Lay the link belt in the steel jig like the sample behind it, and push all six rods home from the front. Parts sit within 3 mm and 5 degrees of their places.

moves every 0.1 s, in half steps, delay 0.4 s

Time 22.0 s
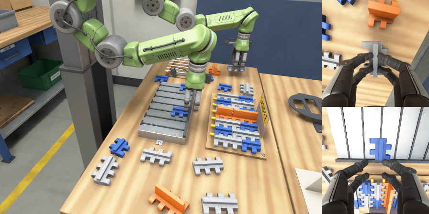C535 R535626422499600502519499598031t518477647i518523646m482523647r482477647e459580436 L608632534501600500506500600007t519511645i518488645m482489645r482512645e531576534

R506498380497494496500 L393496442501506503500
R494500378499494497500 L391498441501506503500
R489500378498494499500 L393500442499506502500
R488498380496494498500 L393502442499506502500
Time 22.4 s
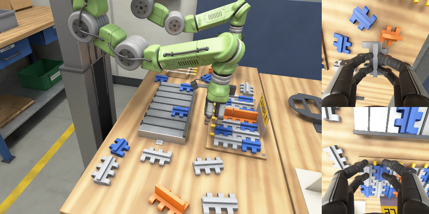C535 R549626400499600502514498599031t518477647i518523646m482523647r482477647e477578428 L591624524501600500509500600007t519511645i518488645m482489645r482512645e518579531

R487498379496494498500 L393502442501506503500
R486500381498494499500 L393500442500506504500
R486502386498494499500 L393500442498506504500
R487506391496494498500 L392500444499506502500
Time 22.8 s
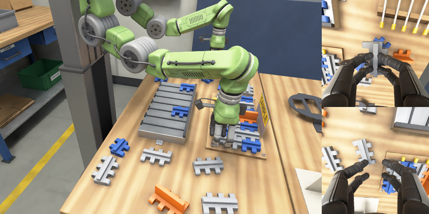C535 R548626374499600502510498600031t518477647i518523646m482523647r482477647e484574417 L568623512502600500514500599007t519511645i518488645m482489645r482512645e498584529

R488518407496494498500e517474444 L392500444499506502500
R490530430 L394502445498506504500
R495538462 L402504451499506502500
R498538486 L412504456499504502500
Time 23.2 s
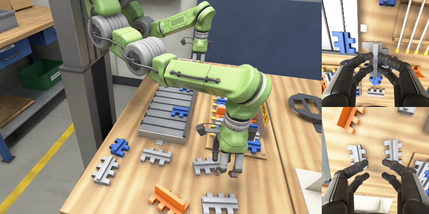C535 R545626348499600502505498600031t518477647i518523646m482523647r482477647e490569402 L545624499501600500518499598007t519511645i518488645m482489645r482512645e481586531

R498524499 L435510470
L458516481498502504500
L476512490
hold
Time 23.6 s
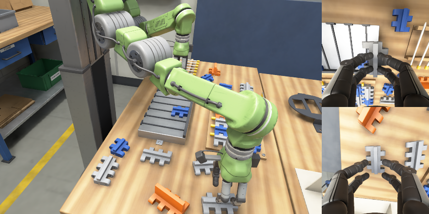C535 R544633334500600501503499600031t518477647i518523646m482523647r482477647e493565392 L523624487501600501522499597007t519511645i518488645m482489645r482512645e472588537

hold
hold
R499498502
hold
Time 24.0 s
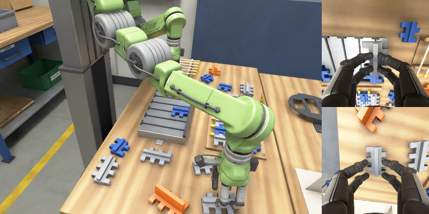C535 R544635334500600500503500600031t518477647i518523646m482523647r482477647e493566392 L516626483500600500523500597007t519511645i518488645m482489645r482512645e471590540

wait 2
L498506504500502500500
L498512504503504499500
L499516502
L499520502e499504502
L499520502e496502503
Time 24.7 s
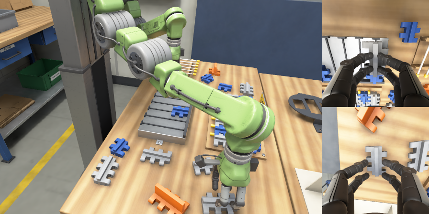C535 R544636334500600500503500600031t518477647i518523646m482523647r482477647e493566392 L516627483500600500524500597007t519511645i518488645m482489645r482512645e471590540

L498518504
L496516503
L499512502
L499506502
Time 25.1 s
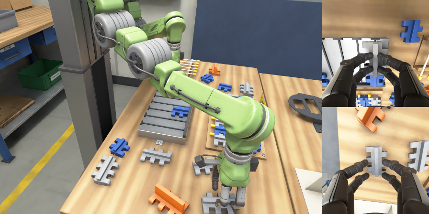C535 R544636334500600500503500600031t518477647i518523646m482523647r482477647e493566392 L516631483500600502525499597007t519511645i518488645m482489645r482512645e470591540

hold
hold
R496514507t500506500i500496501m500495500r500505500 Lt500495498i500507497m500506498r500494498
R493530510498498499500 L498498504t500501500i500501500m500501500r500499500
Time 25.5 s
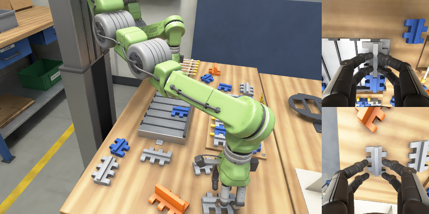C535 R544636334500600500503500600031t518477647i518523646m482523647r482477647e493566392 L516634483500600501525499597007t519511645i518488645m482489645r482512645e470593540

R494534508t500506500i500495500m500495500r500505500 Li500499500m500499500r500501500
R497528505t500506500i500494500m500495500r500505500 L499496502t500502500i500499500m500499500r500502500
R499516502t500506500i500494500m500495500r500505500 L499484502t500502500i500498500m500498500r500502500
R499504502t500506500i500495500m500495500r500505500 L498472504t500503500i500497500m500497500r500503500
Rt500501500i500500499m500500499r500505500 L496470503t500508500i500492500m500491500r500508500
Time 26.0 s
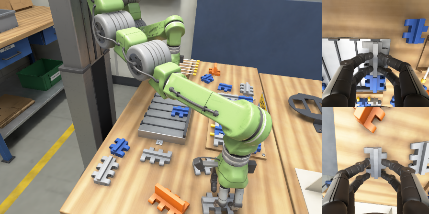C535 R543639335500600500502500600025t518481647i518521647m482520647r482480647e492568393 L516634483500600501525499597008t519512645i518488645m482488645r482512645e470593541

Rm500502500r500505500 L498470499t500508501i500492501m500491501r500508501
Rt500502499i500498500m500499500r500501500 L500480500t500506501i500493501
Rt500506498i500492498m500492498r500506497e499504502 Lt500503501r500504501e499482502
Rt500510496i500486495m500486495r500510495 L499500502m500498500
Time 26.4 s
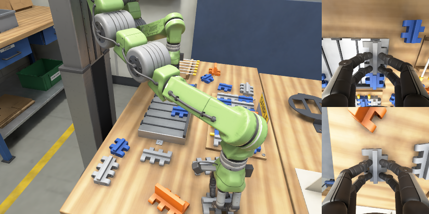C535 R543643335500600500502500600014t518487647i518517647m482515647r482485647e492569392 L516631483500600501525499597013t519515646i518485646m482486646r482515645e470591540

Rt500512495i500484494m500483493r500515493 Lt500501500
Li500499500
Rt500510496m500485494
R498498504 L504498502500498500500
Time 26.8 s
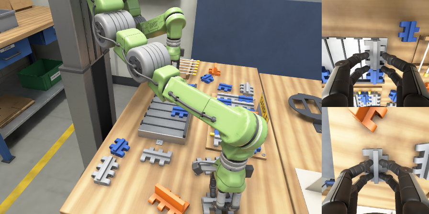C535 R544643335500600499502501600011t518489646i518515646m482514646r482489646e492570393 L516627483500600501525499597029t519523647i518477647m482477646r482523646e470588540

R498476504 L527496504500488500500
R497450505 L555494507500476500500
R500428513 L583496508498462499500
R500422531500502500500 L606498511498450499500
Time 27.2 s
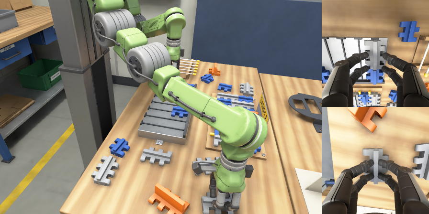C535 R543643335500600499502501600007t519490646i518513646m482512646r482489646e492570393 L516627483500600501525499597031t519524647i518476647m482476646r482524646e470587540

R503436562501504503500 L618498514501446498500
R505456592501504503500 L621498513501444498500
R506476613502504501500e478512567 L623498512499444497500
R506490622502506501500 L623496512499444497500
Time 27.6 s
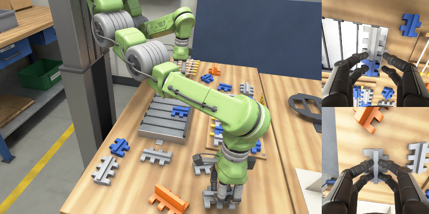C535 R543634336501600499502501600007t519490646i518513646m482512646r482489646e491568394 L527626483499600501508499600031t519524647i518476647m482476646r482524646e475587534

R506496626502506501500 L622496512500444496500
R507498624502506501500 L622498512500444496500
R507500624502506501500 L622498512499444497500
R506500626502506501500 L622498512499444497500
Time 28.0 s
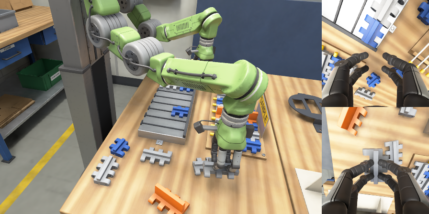C535 R545624354500600499505501600007t519490646i518513646m482512646r482489646e487570406 L554626486498600501466499594031t519524647i518476647m482476646r482524646e492587523

R502498626502506501500 L618498510500444496500
R494498624503506499500 L612502509500448496500
R476500620503506499500 L597514508498456495500
R453500613502508501500 L575526506498464495500
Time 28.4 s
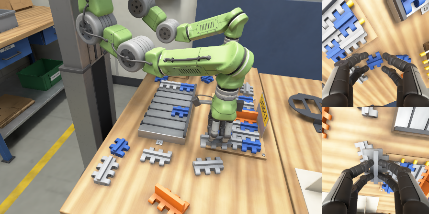C535 R546624381500600499510501600007t519490646i518513646m482512646r482489646e481575420 L581626488498600501430498571032t519524647i518476647m482476646r482524646e514585517

R425498597502508501500 L544534502499478497500
R406500581502506501500e405504529 L516536499499490497500
R394500565502506501500e395498522 L501524498
R389500552504506502500e394498516
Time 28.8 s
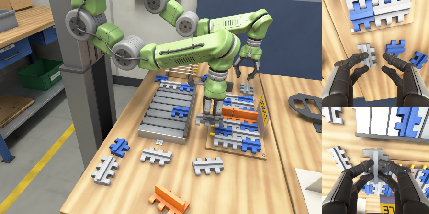C535 R545624407500600499514501599007t519490646i518513646m482512646r482489646e473578431 L606628491498600501408498540032t519524647i518476647m482476646r482524646e534575514

R394502543504506502500e398496512 L496500498499500497500
R405506538501506503500e408500505
R429512530e433510500 Le500492500
R454516520i500485494e459516497
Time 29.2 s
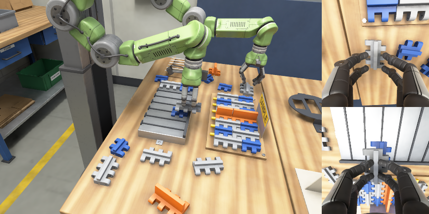C535 R526624425501600499520501598007t519490646i518513646m482512646r482489646e452580437 L612635491499600500404499530032t519524647i518476647m482476646r482524646e539571514

R478510509502502501500 Le500492500
hold
hold
R496500503
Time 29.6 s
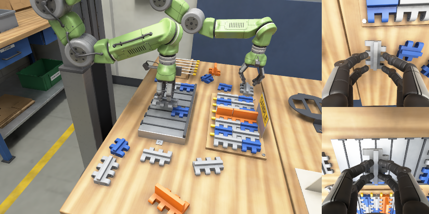C535 R506625433500600499523500597007t519490646i518513646m482512646r482489646e431581439 L612635491500600500404500530032t519524647i518476647m482476646r482524646e539571514

hold
hold
hold
L498496499
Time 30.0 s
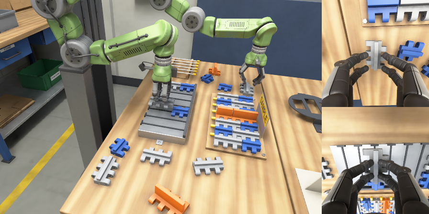C535 R504626434500600500524500597007t519490646i518513646m482512646r482489646e429581439 L612635491500600500404500530032t519524647i518476647m482476646r482524646e539570514

Ri500485493m500485493r500513494
hold
hold
R496506498497496501500
R497512496497494501500
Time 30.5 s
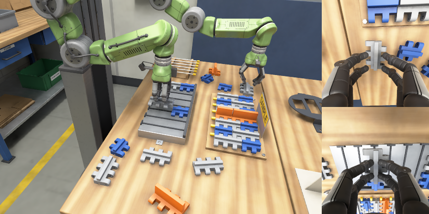C535 R504626434500600500524500597007t519490646i518513646m482512646r482489646e429581439 L612635491500600500404500530032t519524647i518476647m482476646r482524646e539570514

R497516496499496502500
R498520499
R497520501
R497518501
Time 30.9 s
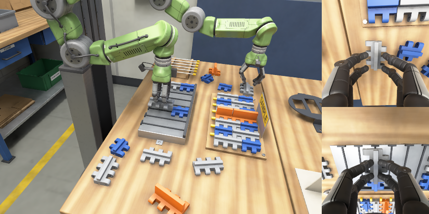C535 R504627434499600499522501598007t519490646i518513646m482512646r482489646e429581438 L612635491500600500404500530032t519524647i518476647m482476646r482524646e539570514

R499516502
R499512502
R497506501
R497502501
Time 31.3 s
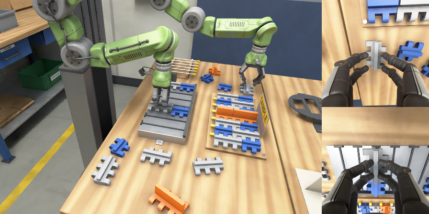C535 R503632434499600499521501598007t519490646i518513646m482512646r482489646e429583439 L612635491500600500404500530032t519524647i518476647m482476646r482524646e539570514

hold
hold
Rt500505498i500492497m500492497r500507498 L496516503t500495500i500505500m500504500r500495500
R497500501t500500499i500499500m500499500r500501500 L497534505
Rt500499500i500501500m500501500r500499500 L497538505t500495500i500505500m500504500
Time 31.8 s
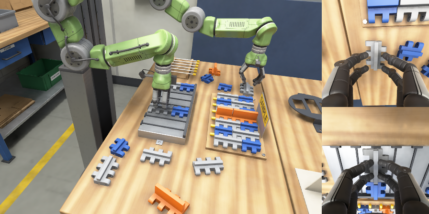C535 R504634434499600499521501598007t519490646i518513646m482512645r482489646e428584438 L612635491500600500404500530032t519524647i518476647m482476646r482524646e539570514

R498498499t500499500i500502500m500502500r500498500 L496532503t500495500i500505500m500504500r500495500
R498486499t500498500i500502500m500502500r500498500 L497518501t500495500i500505500m500504500r500495500
R497472501t500497500i500502500m500502500r500497500 Lt500495500i500504500m500504500
R499468502t500490500i500508500m500508500r500492500 Lt500495500i500505500m500504500r500501500
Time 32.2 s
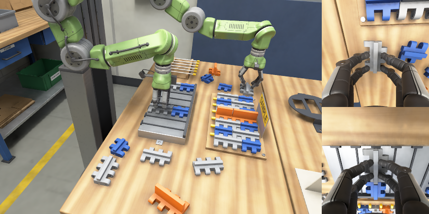C535 R504634434499600499521501598010t519489646i518514646m482513646r482488646e428584438 L612640491500600500404500530023t519519647i518480647m482479646r482520646e539571514

R500470500t500490500i500509500m500509500r500491500 Lt500495500i500501500m500504500r500501500
R500482500t500492500i500506500r500492500 Lt500500499m500504500
Lt500500499m500504500
R500498500 Lm500504500
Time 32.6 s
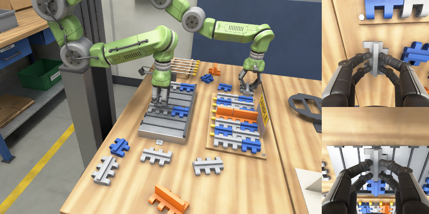C535 R503630434499600499521501598015t519486646i518516646m482515646r482486646e428583439 L612642491500600500404500529014t519514647i518483647m482484646r482517647e539571514

Lt500498499i500503499m500502499r500497499
L495506502t500493498i500509497m500507497r500491497
Lt500489496i500515494m500513494r500485495
Lt500489496i500515494m500516493r500483494
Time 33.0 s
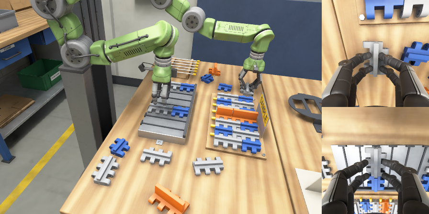C535 R503627434499600499521501598032t519477646i518524646m482524646r482477646e429581438 L612643491500600500404500530014t519514646i518484647m482488646r482518647e539571514

Lr500489495
hold
Lr500489496
hold
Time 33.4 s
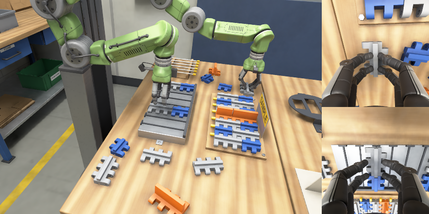C535 R503627434499600499521501598032t519476646i518524646m482524646r482476646e429581439 L612643491500600500404500530007t519511646i518488645m482489645r482513645e539571514

hold
R521496493500498500500 L496476503
R547494481500496500500 L493448501500502500500
R574494472500492500500 L487426496501508498500
R592496463501490498500 L469422491500516500500
R602496457501490498500 L437436482500530500500
R604498453499490497500 L406456473502546501500
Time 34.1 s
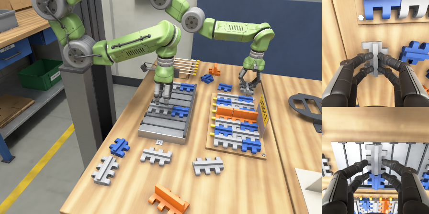C535 R507626432499600499520501598032t519476646i518524646m482524646r482476646e431582439 L612639491500600500405500530007t519511646i518488645m482490645r482513645e539571514

R597498439499488497500 L385478467501558503500
R585498424499486497500 L377490463501562503500
R561496405499486497500 L375498464501562503500
R536498393499488497500 L375498464501564503500
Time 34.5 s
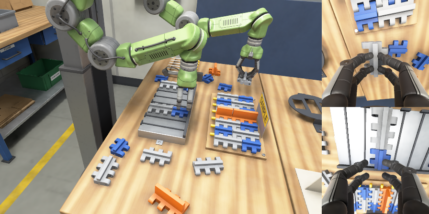C535 R528626424498600500513500599032t519476646i518524646m482524646r482476646e452582437 L602626489501600500411501546007t519511646i518488645m482490645r482513645e532575514

R512498386499488497500 L375498464501564503500
R493498385499488497500 L377498465499562502500
R485502387499490497500 L375500464499564502500
R483508395499490497500 L377500465501564503500
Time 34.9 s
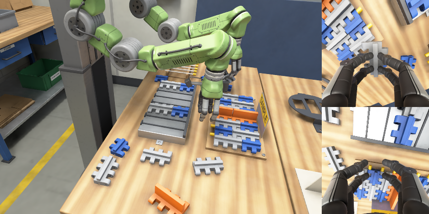C535 R545626406498600500503500600032t519476646i518524646m482524646r482476646e472580431 L576624481501600500441501581007t519511646i518488645m482490645r482513645e513584515

R485520410496492498500 L386502470501558503500
R488532429496494498500 L397504473501552503500m500513495r500488495
R493538461498496499500 L421510479499540502500
R497538487 L449514486499526502500
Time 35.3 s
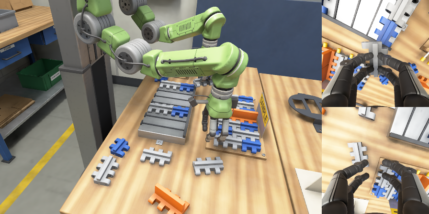C535 R544626381499600501495499600032t519476646i518524646m482524646r482476646e479578421 L549624473501600500486500599007t519511646i518488645m482490645r482513645e494587519

R497524501 L473510496499514502500
R499506502
hold
hold
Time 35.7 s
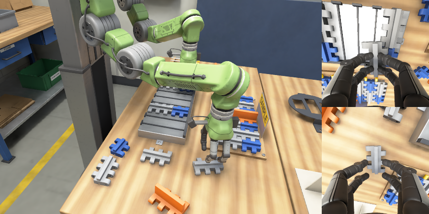C535 R542634367500600501491499600032t519476646i518524646m482524646r482476646e482578415 L530625467501600500520500598007t519511646i518488645m482490646r482513645e484588523

R496498503
hold
L497502501502504501500
L496508498504508500500
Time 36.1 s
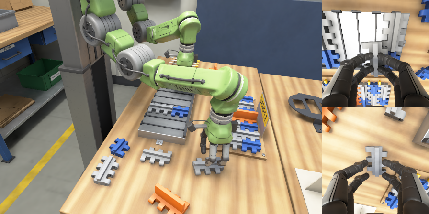C535 R542636367500600500491500600032t519476646i518524646m482524646r482476646e482580415 L528626467500600500524500597007t519511646i518488645m482490646r482513645e483588524

L498514499504508500500
L497518501e500502500
R499498502 L497518501e496502504
L499518502
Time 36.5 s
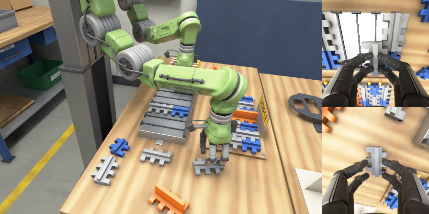C535 R542636367500600500491500600032t519476646i518524646m482524646r482476646e481580415 L528627467500600501526499597007t519511646i518488645m482490646r482513645e483588524

L499516502
L498514504498500499500
L498510504
hold
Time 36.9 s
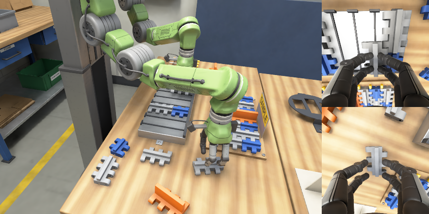C535 R542636367500600500491500600032t519476646i518524646m482524646r482476646e481580415 L528631466500600503528497596007t519511646i518488645m482490646r482513645e483589524

hold
hold
hold
L499500502
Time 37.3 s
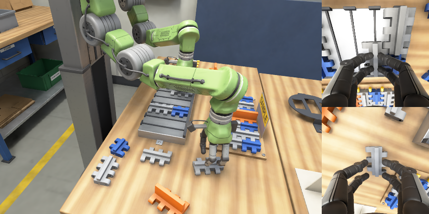C535 R542636367500600500491500600032t519476646i518524646m482524646r482476646e481580415 L528634466500600502528498596007t519511646i518488645m482490646r482513645e482590524

L499502502
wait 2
R497514505t500505500i500496500m500496500r500504500 Lt500495498i500506498m500506498r500494498
R496530509 L498500504t500501500i500501500m500501500r500499500
R495534506 Li500499500m500499500r500501500
R496530503t500505500i500496500m500496500r500504500 L499498502t500501500i500498500m500498500r500501500
R498516504i500496500r500504500 L499486502t500502500i500498500m500498500r500502500
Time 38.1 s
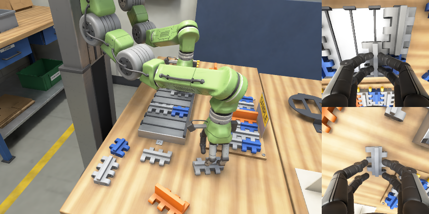C535 R542636367500600500491500600032t519476646i518524646m482524646r482476646e481580415 L528634466500600502528498596007t519511646i518488645m482490646r482513645e482590525

R498504504t500504500m500497500 L499472502t500503500i500497500m500497500r500503500
Rt500504500i500501500m500497500r500504500 L499466502t500509500i500491500m500490500r500509500
Rt500504500m500497500r500504500 L499468502t500509500m500489500
Rt500504500m500497500 L500480500i500493501r500505501
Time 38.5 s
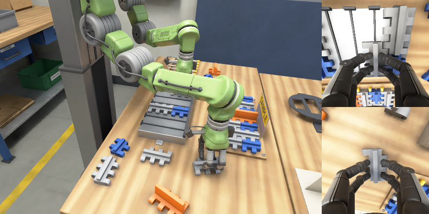C535 R541643368500600500491500600022t519482646i518519646m482520646r482481646e481582416 L528634467500600502528498596011t519513646i518487646m482489646r482515646e482590525

Rt500504501m500497501r500504501 Lr500502501
Rt500499500m500496500r500504500 Lm500498501
Ri500501500m500501500r500504500
Rr500505500
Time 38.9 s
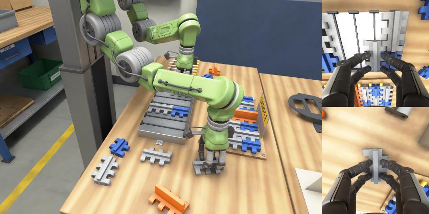C535 R542643368500600500491500600016t519487646i518518646m482516646r482485646e481582416 L528627467500600502528498596025t519521646i518480646m482481646r482522646e483587524

Rt500504499i500497499m500496499r500504498
Rt500509497i500490497m500489496r500510496 L497500501
Rt500509497i500489497m500486496r500511495
Rt500507497i500490497m500486495r500512495
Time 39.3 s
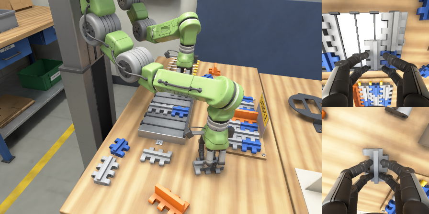C535 R542643368500600500491500600017t519487646i518520646m482515646r482489647e480582416 L528627467500600502528498596031t519524646i518477647m482476647r482524647e483587524

Rt500507497m500485495r500513494
Rt500508496i500490496m500485494r500515493
Rt500509496i500489496m500484494r500516493
hold
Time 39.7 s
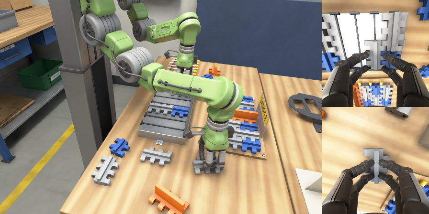C535 R542643368501600500491500600009t519491646i518515645m482514646r482491646e480582416 L528627466500600502528498596031t519524646i518477647m482476647r482524647e483587524

R496498503 L503498504
R496476503 L522496513500502500500
R498448504 L546494525
R501426516499502502500 L569496537500504500500
R503422535499504502500 L589498546498506499500
R509438567500506500500e501488507 L599498552498506499500e540484491
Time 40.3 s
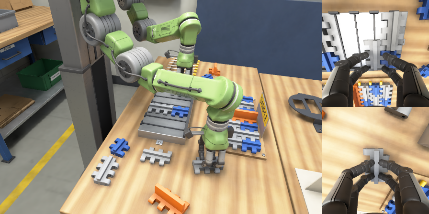C535 R541642369500600500491500600008t519492645i518515645m482514646r482491646e480582416 L529627467500600502528498596031t519524646i518477647m482476647r482524647e483587524

R513460598500508500500 L603498554498506499500
R513480618500510500500 L603498554499506497500
R509494625502512501500 L601500553499506497500
R497498626502512501500 L598502551499506497500
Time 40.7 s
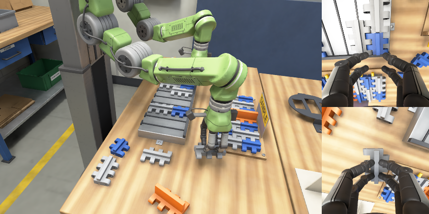C535 R542627373500600499493501600008t519492645i518515645m482514646r482491646e480578417 L546626475500600501532499595031t519524646i518477647m482476647r482524647e488585522

R481500627502512501500 L595504547499506497500
R463500623502512501500 L581516540501506498500
R448500617502512501500 L561528530
R434500610503512499500 L533534519499502497500
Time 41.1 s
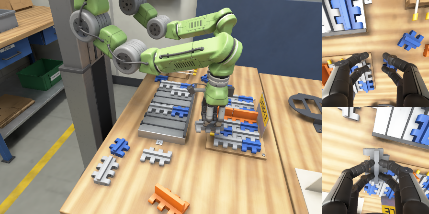C535 R545624399500600499501501600008t519492645i518515645m482514646r482491646e476580427 L569626486499600500536500593031t519524646i518477647m482476647r482524647e500582520

R425500606503512499500 L513534506
R420500603502512501500 L500522500
R420500598502512501500
R425502592504512502500t500508497m500483493 L498500499
